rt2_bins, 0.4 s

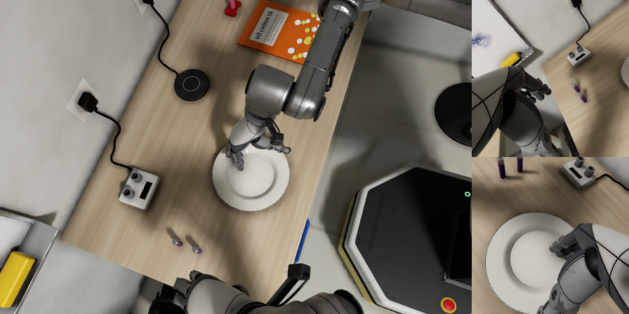R 577 68 766, -42 2 -91, 84 39 -38, 104, tips 9 -10 133, 25 112 135, 7 112 135, -11 113 131. L 537 373 921, 0 0 -100, -100 0 0, 104, tips 9 10 133, 25 -112 135, 7 -113 135, -11 -113 131. Camera 456 330 1567, 21 -29 -93, -93 -34 -11

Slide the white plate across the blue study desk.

0 129 127 130 128 128 128 0 128 128 128 128 128 128 128 128 128 127 129 128 128 128 128 128 128 128 0 128 128 128 128 128 128 128 128 128 128 128 128
